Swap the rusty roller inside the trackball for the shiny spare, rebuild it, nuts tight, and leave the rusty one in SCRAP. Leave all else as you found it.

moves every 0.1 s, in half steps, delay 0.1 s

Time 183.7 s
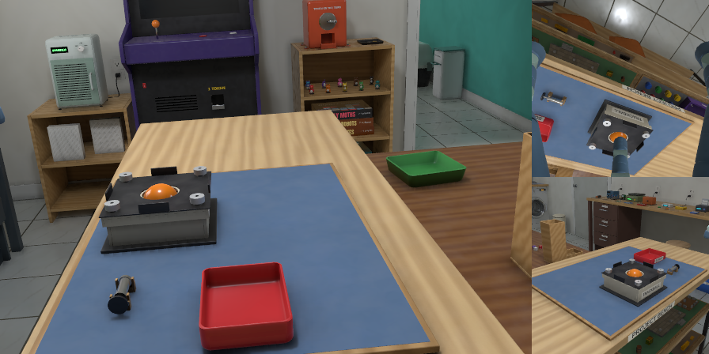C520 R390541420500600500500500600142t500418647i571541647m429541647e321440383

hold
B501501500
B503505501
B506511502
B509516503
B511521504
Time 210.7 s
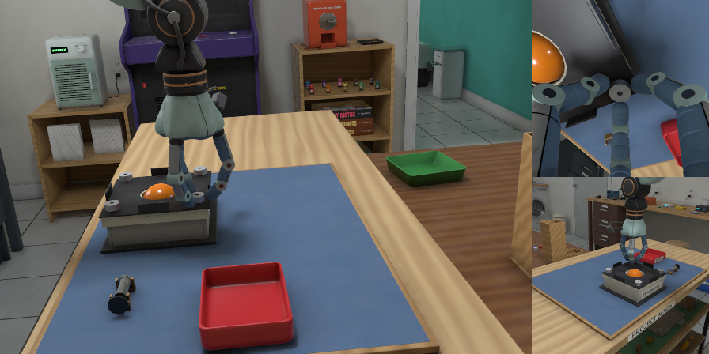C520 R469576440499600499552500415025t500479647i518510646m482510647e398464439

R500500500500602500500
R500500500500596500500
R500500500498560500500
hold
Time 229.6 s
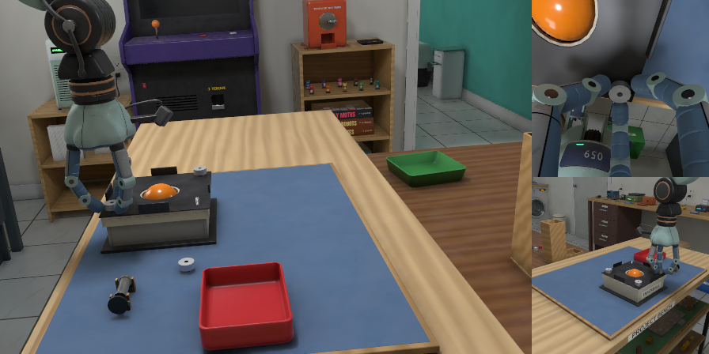C520 R438576438500600500477500403021t500482647i517510647m484509647e379450438

Rt500501500i495497500m501500499
R500500500t500502499i499499499m503498498
Rt500506497i495497497m508496496
Rt500508496i492496495m511494495
hold
R500500500500476500500m509494496
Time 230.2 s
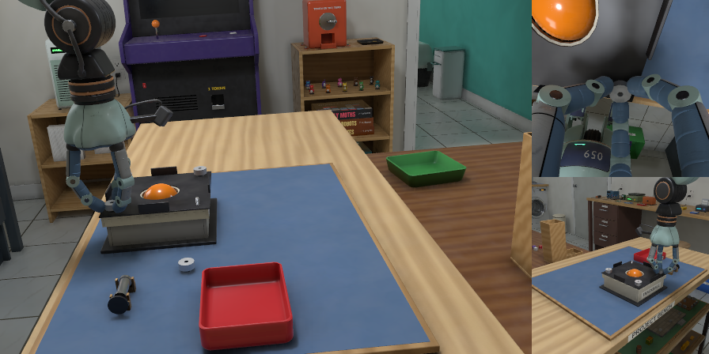C520 R438576438500600500477500403017t500484647i514508646m486509647e379450438

R500500500500436500500
R500500500500408500500
R500500500500396500500
R500500500500394500500t500508497i492493496m511494495
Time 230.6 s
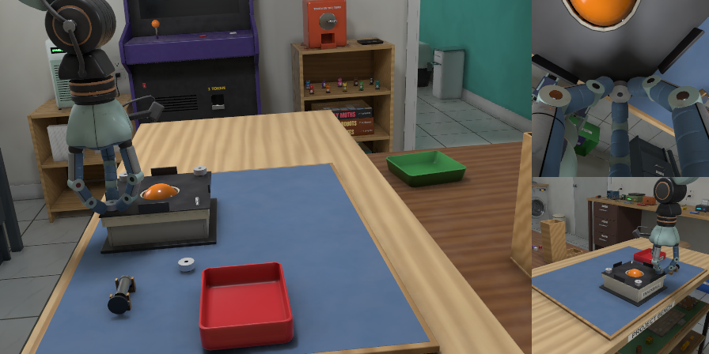C520 R438576438499600500528500404016t500484647i513509646m485508647e379450438

R500500500500396500500t500509496i491493495m513493494
R500500500500396500500t500510496i490492495
R500500500500396500500
R500500500500398500500
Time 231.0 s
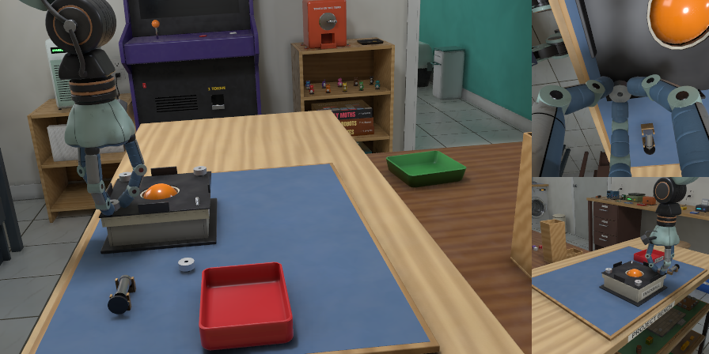C520 R438576438499600500588500452016t500484647i514508646m486508647e379450438

R500500500500396500500
R500500500500394500500
R500500500500396500500
R500500500500396500500
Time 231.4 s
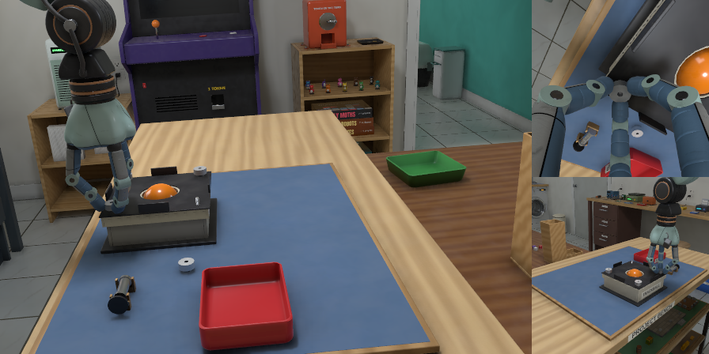C520 R438576438499600500596501528016t500484647i514508647m486508647e379450438

R500500500500396500500
R500500500500398500500
R500500500500396500500
R500500500500396500500
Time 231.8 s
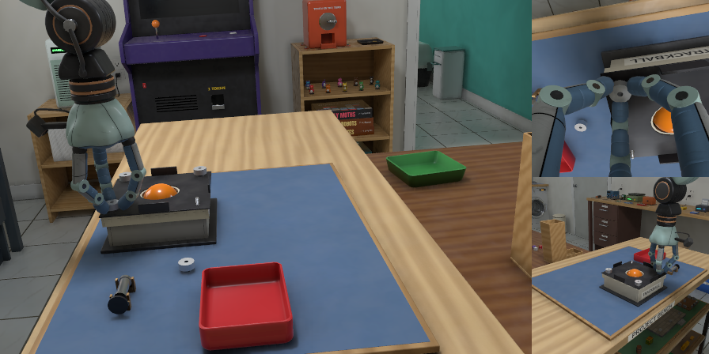C520 R438576438500600500548500588016t500484647i514508647m486508647e379450438

R500500500500396500500
R500500500500396500500
R500500500500398500500
R500500500500398500500
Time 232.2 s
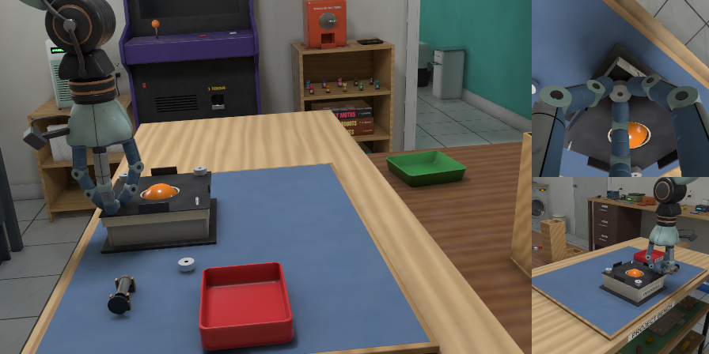C520 R438576438500600500472500596016t500484647i514508647m486508647e379450438

R500500500500396500500
R500500500500396500500
R500500500500396500500
R500500500500418500500i490492494
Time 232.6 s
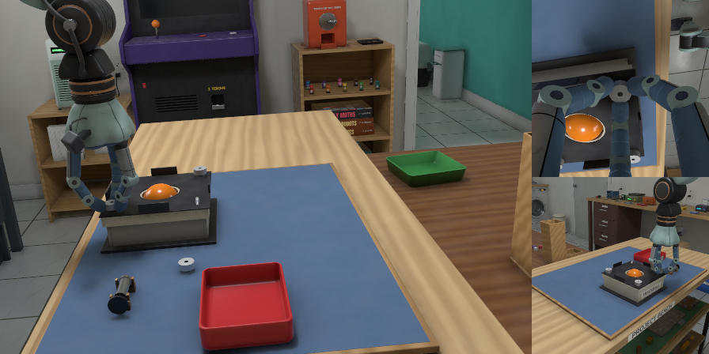C520 R438576438499600500412500547016t500484647i514508647m486508647e379450438

R500500500500462500500
Rt500508497i492492495m511494495
Rt500507497i494494496m509495496
hold
